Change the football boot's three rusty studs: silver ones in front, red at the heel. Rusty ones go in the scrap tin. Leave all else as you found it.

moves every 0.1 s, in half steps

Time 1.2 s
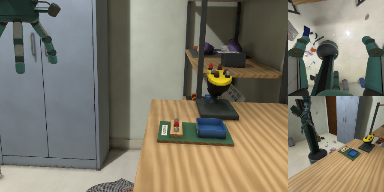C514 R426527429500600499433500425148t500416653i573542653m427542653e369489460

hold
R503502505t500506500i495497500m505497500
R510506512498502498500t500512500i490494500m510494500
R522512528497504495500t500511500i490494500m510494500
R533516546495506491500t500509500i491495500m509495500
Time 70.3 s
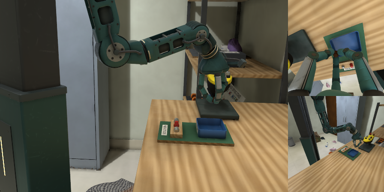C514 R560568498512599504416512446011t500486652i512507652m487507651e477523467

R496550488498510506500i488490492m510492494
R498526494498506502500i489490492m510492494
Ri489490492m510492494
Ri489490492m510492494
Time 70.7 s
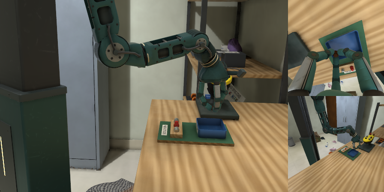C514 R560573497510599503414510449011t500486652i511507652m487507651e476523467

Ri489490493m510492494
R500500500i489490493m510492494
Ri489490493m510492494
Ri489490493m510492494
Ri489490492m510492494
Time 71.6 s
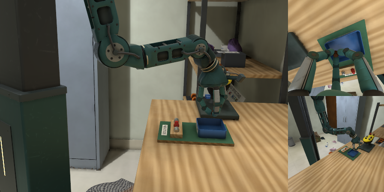C514 R560578497510599503414510449011t500486652i512507652m487507651e476523467

R498552502i489490493m510492494
R500544502i489490493m510492494
R500534500i489490493m510492494
R500518500i489490493m510492494
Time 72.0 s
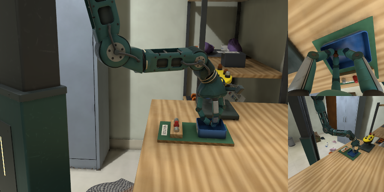C514 R560587497509600503415509449011t500486652i512507652m488507651e477523467

Ri489490493m510492494
Ri489490492m510492494
Ri489490492m510492494
Rt500509496i492492495m507494496
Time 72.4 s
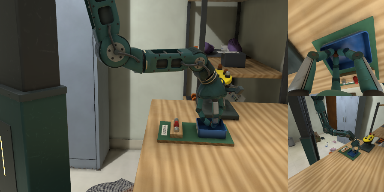C514 R560587497509600503415509449011t500486652i512507652m487507651e477523467

Rt500503499i497497499m503498499
R500498500500498500500t500499500i501500500m499500500
R500498500500496500500t500499500i501501500m499501500
R500494500t500498499i502501499m498501499
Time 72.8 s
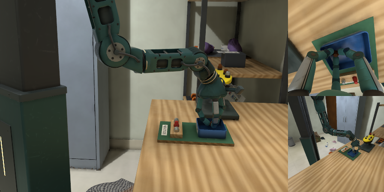C514 R560587497509600503416509447015t500484653i513508652m486508652e477523467

R500478500t500498499
R498460500500502502500t500497500i503502500m497502500
R482450492500500504500t500497500
R464452483498496506500m499501501
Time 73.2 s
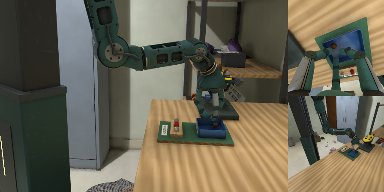C514 R557579496508600503416508447021t500481652i516509652m483510652e476523466

R442470473498492506500m499500501
R428488467498488506500i501501500
R421500463498486506500
R421500463496486506500
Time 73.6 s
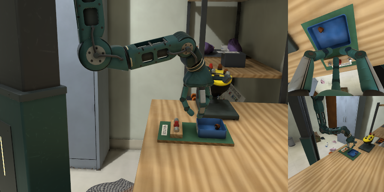C514 R543576490504600502420504440023t500480652i517510652m483510652e464525463

R425500463496486506500
R430500467498486506500
R444500473498490506500
R460500481498492504500
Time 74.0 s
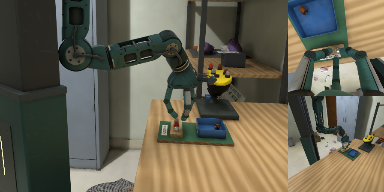C514 R530576483501600500425500434023t500480652i517510652m483510652e452524460

R480500492
R494502498
hold
hold
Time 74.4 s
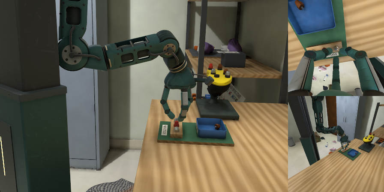C514 R528576483500600500426500432023t500480652i517510652m483510652e450524460

Rm499500500
Rt500491503i508505503m492505503
Rt500470506i526515506m474515506
Rt500449503i544525503m456525503
Rt500448498i547527498m453527498
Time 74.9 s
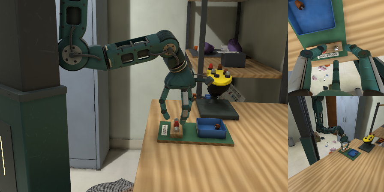C514 R528576483500600500426500433075t500452658i539522658m461523658e450524460

Rt500463494i534520494m466520494
hold
hold
hold
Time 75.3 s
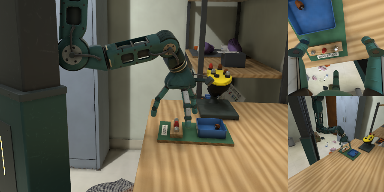C514 R528576483500600500426500433148t500416653i572542652m428542653e450524460

hold
hold
R498500500500504500500t500504500i498499500m501499500
R498502500500506500500t500510500i493496500m506496500
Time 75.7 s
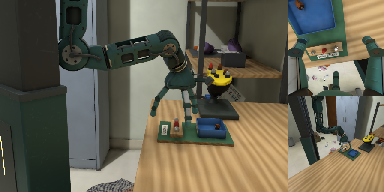C514 R528576483500600500426500433148t500416652i572542652m427542653e450524460

R498504500500506500500t500513500i489494500m510494500
R498504500500506500500t500511500i489494500m510494500
R498504502500506500500t500507500i490494500m509495500
R498502502500508500500t500505500i489494500m509495500
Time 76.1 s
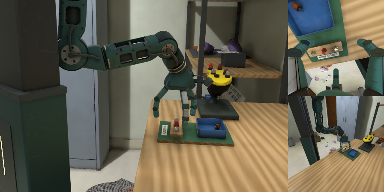C514 R528577483500600500423500437123t500430653i560535652m439535653e449524460

R498502502500508500500t500504500i489494500m510494500
R498502500500506500500t500505500i489494500m509495500
R498504500500506500500t500507500i489494500m510494500
R498504500500508500500t500508500i489494500m510494500
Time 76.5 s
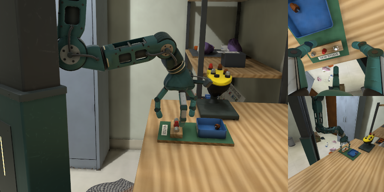C514 R527577483500600500420500441101t500436653i547527652m450529653e448524459

R498504500500508500500t500509500i489494498m510494500
R498502502500506500500t500509500i490494493m510494498
R498502502500506500500t500509500i490494489m510494493
R498502500500506500500t500508500i489494486m510494488
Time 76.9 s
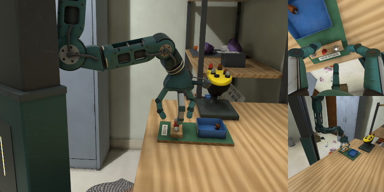C514 R527578483500600500417500445073t500448653i534519646m462522651e448524459

R500504500500506500500t500511496i490494490m511494486
R500504500500508500500t500512492i491495495m510494490
R500504500500508500500t500512489i492495499m509495495
R498504500500506500500t500512487i495497499m509495498
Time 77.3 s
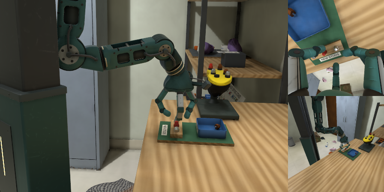C514 R527579483500600500414500449045t500462645i522513637m475514637e447524459

R500504500500506500500t500511491i495497499m505497499
R500502500500506500500t500508495i497498500m505497500
R500502500500508500500t500506499
R500504500500506500500t500505500
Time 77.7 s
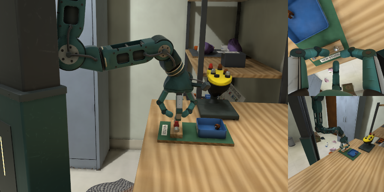C514 R527579483500600500412500453029t500473637i518510637m481511637e447524458

R500516500500504500500t500505500
R500526500t500503499i499499499m501499499
R500532500t500503498i496498497m504498497
R500532500t500500499i499500500m501499500
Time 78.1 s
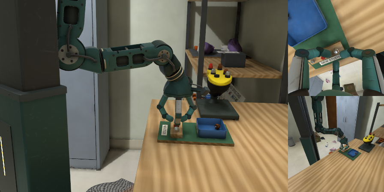C514 R527584483500600500411500455024t500478636i517510636m483510636e447524458

R500528500t500502499i497498498m503498498
R500524500t500501501i502501501m498501501
R500522500i502501501m498501501
R500518500
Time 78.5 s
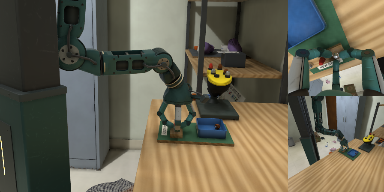C514 R527589483500600500411500455022t500479636i516509636m484509636e448524458

R500512500
hold
hold
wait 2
Rt500505500i496498500m504498500
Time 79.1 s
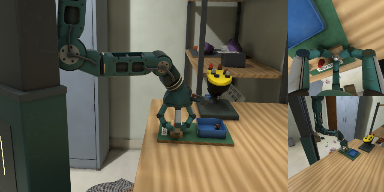C514 R527591483500600500411500455024t500480636i517510636m483510636e448524458

hold
Rt500505500i496498500m504498500
Rt500504500i496497500m504497500
Rt500504500i496497500m504498500
Rt500499500i499499499m501500499
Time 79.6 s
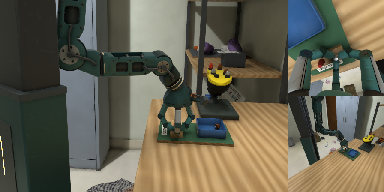C514 R527591483500600500411500455013t500485637i513508637m487508637e448524458

Rt500501498i496498497m503498497
Rt500503496i494496494m506496494
Rt500505496i492496494m508496494
Ri493496495m507496495
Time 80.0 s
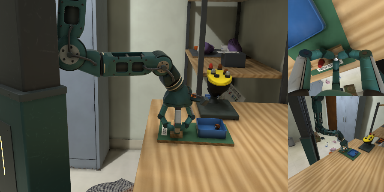C514 R527591483500600500411500455012t500485635i512507636m488507635e448524458

R500488500t500504498
R500468500
R504448504500498498500
R510432512502492496500
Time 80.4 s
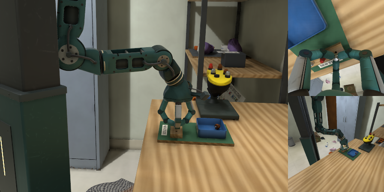C514 R527585483501600500411501454012t500486635i512507636m488507635e447524458

R520422526504482492500
R533412542506470486500
R541408555506462482500
R545408557506460480500
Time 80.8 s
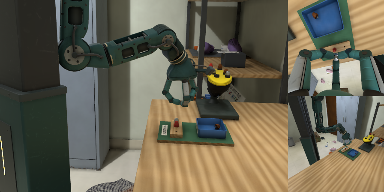C514 R533568491509599504422510439012t500486635i512507636m488507635e452524459

R545408557506460478500
R545408557504460478500
R545412561502462478500
R549420563502464480500
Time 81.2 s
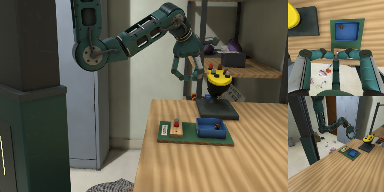C514 R543549503522597511444522420012t500486635i512507636m488507635e463525463

R555434569500468486500
R559456575498476494500
R561478579496484502500
R561494579494488508500
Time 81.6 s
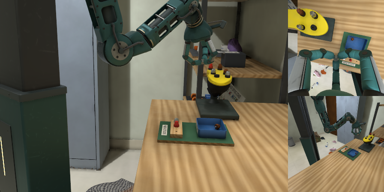C514 R554539518525596514461524411012t500486635i512507636m488507635e481522471

R561502577494490510500
R559504577494492510500
R559510575494492512500
R557520573490492518500
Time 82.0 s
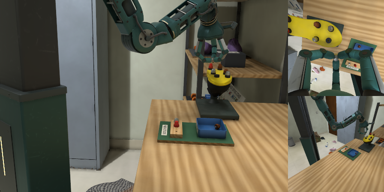C514 R566540534517598511465516408012t500486635i512507636m488507635e498513482

R543532555486494522500
R526540530484498524500
R508536510488500518500
R500518500494500510500
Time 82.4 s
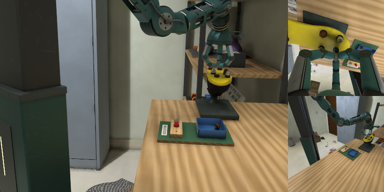C514 R572547542501600500466501406012t500486635i512507636m488507635e510502491

R498504498
hold
hold
R500502500
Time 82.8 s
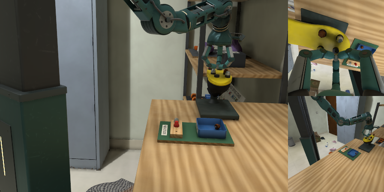C514 R572548541500600500467500406012t500486635i512507636m488507635e510501492

Ri494495496m506495496
hold
hold
R500510500i493495495m506495496
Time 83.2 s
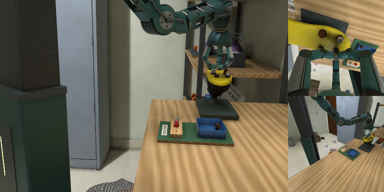C514 R572548541500600500466500406012t500486635i512507636m488507636e510502492

R502520502i493495495m507495496
R502522502i493495495m507495496
R502516502t500505497i493495494m507495495
R500512500i493495495m506495495
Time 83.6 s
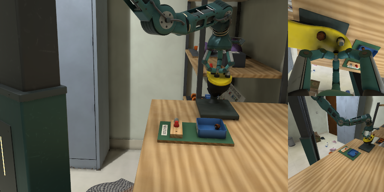C514 R572552542500600500466500406012t500486635i512507636m488507636e510502492

R498510500500504500500i493495495m506495495
R500506500500520500500i493495495m506495495
R500506500500540500500i493495495m506495495
R500504500500558500500t500504498i493495495m506495495
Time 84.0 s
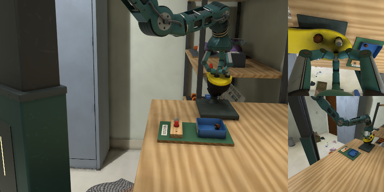C514 R572553542500600500450500414012t500486635i512507635m488507635e509503492

R498504500500566500500i493495495m506495496
R500504500500548500500i493495495m506495496
Ri493495495m506495496
Ri493494495m506494496
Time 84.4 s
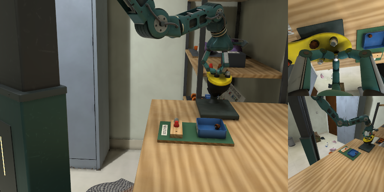C514 R572553542500600501429500430012t500486635i512507635m488507635e506504492

Ri493494495m506494495
Rt500503498i495496496m505496496
Rt500501500i498498499m502498499
R498502500498498500500t500499500i501500500m499500500
Rt500499500
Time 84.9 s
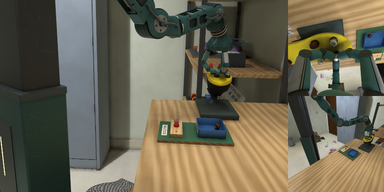C514 R572553542500600500429500430013t500485635i513507636m487507636e506504493

R498496500500496500500t500498500i502501500m498501500
R500476498500498500500t500497500i502501500m498501500
R500452498t500497500i503502500m497502500
R500438500
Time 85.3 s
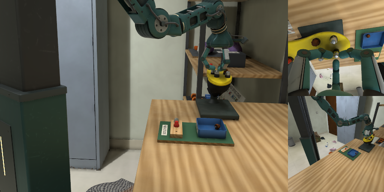C514 R572548541500600500430500429018t500482635i515509636m485509636e506504493

R498442500
R500462500t500499501
Rm499501501
hold
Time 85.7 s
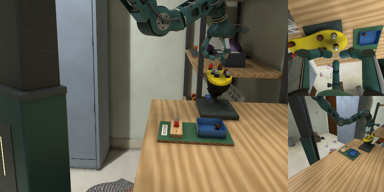C514 R572540541500600500430500429022t500480636i517510636m483510636e507503494

Ri501500501
Rt500499501
Rt500492507i507504507m493504507
Rt500476515i524514516m477514516
Rt500456517i540523517m460523517
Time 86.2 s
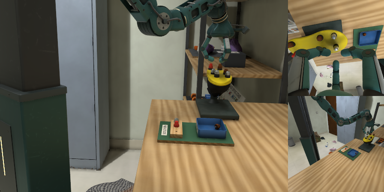C514 R572540541500600500430500429039t500472644i524514644m476514644e508503494

Rt500448509i547527509m453527509
Rt500461502i536521501m464521501
Rt500477497
Rt500491498
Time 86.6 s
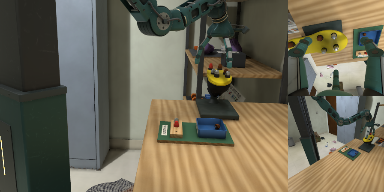C514 R572540541500600500430500429147t500419653i571541653m429541653e508503494

Rm498501499
hold
R500500500500494500500t500509501i497498500m503498500
R500500500500478498500t500515500i492495500m508495500
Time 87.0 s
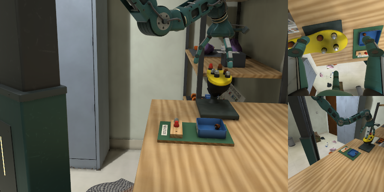C514 R572540541500600500431500428148t500417653i572542653m428542653e508503494

R500500500498462496500t500512500i490494500m510494500
R498502500498452496500t500508499i491495499m509495499
R498502500498450496500t500504500i491495500m509495500
R500502500500450498500t500504500i491495500m510495500
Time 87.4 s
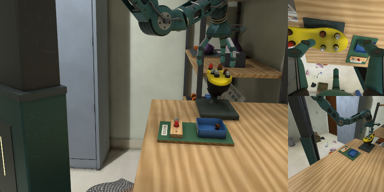C514 R572540541503600499456500410122t500432652i560535653m440535653e509502493

R500500500500450498500t500504500i490494500m510494500
R500500500500450496500t500506500i490495500m510494500
R500502500498450496500t500507500i490494500m510494500
R500502500498452496500t500508500i490494500m510494500
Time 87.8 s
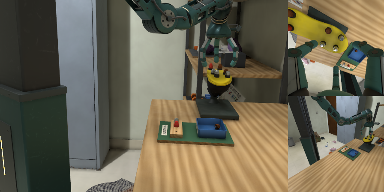C514 R572541541506600500490500400100t500438653i549528653m451528653e512500492

R500500500498452496500t500508500i490494500m510494500
R500502500498452496500t500508500i490494500m510494500
R500502500498450496500t500508500i490494500m510494500
R500500500500450498500t500508500i489494500m511494500
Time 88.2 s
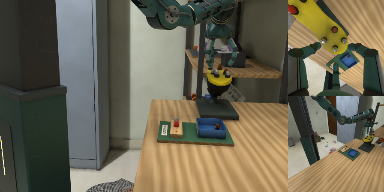C514 R572541542509600501525499403075t500448653i537522653m463521653e515497492

R500500498500450498500t500511500i489494500m511494500
R500500498498452496500t500512500i489494500m511494500
R500502500498452496500t500512500i489494500m511494500
R500500502498450496500t500512500i489494500m510494500
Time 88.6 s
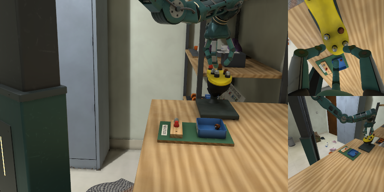C514 R572541541510599503556497417047t500461653i525514653m475514653e518493494

R500502500498450496500t500513500i495497500m505497500
R500502500498452496500t500512500i496497500m504498500
R500502500498452498500t500504500i497498499m503498499
R500500500498450496500t500503498i492496497m507496497
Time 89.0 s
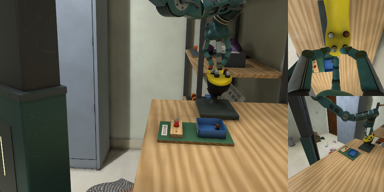C514 R572542541511599506581494442028t500475653i518511653m482511653e522487496

R500504500500454496500t500504500i499499500m501500500
R500514500498466498500t500503499i498499499m502499499
R500524500498478498500t500506498i495497497m506497497
R500526500498486498500t500502501i502501501m498501501
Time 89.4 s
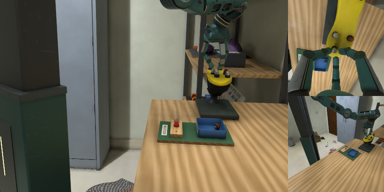C514 R572544542511599508593492465020t500478651i514508651m486508651e525482498

R498526498t500502500i499499500m501499500
R500520500t500504499i496497498m504498498
R500516500500500500500t500500501i503502501m497502501
R500508500t500499501
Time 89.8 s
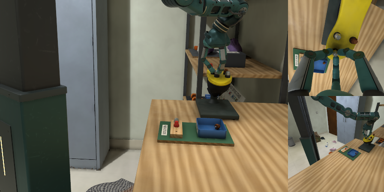C514 R572549541512599508594492467014t500482651i512507650m487507650e525480499

Rm494503503
Rm497502501
Rm499500500
Rt500504500i497498500m504498500
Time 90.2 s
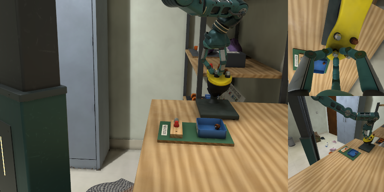C514 R572549541512599508594492467024t500480652i517510652m482510652e525480499

R500500500500502500500t500505500i496498500
Rt500505500i496498500m504497500
R502500500500504500500t500501500i496497500m505497500
R502502500502516502500t500499500i496497500m503498500
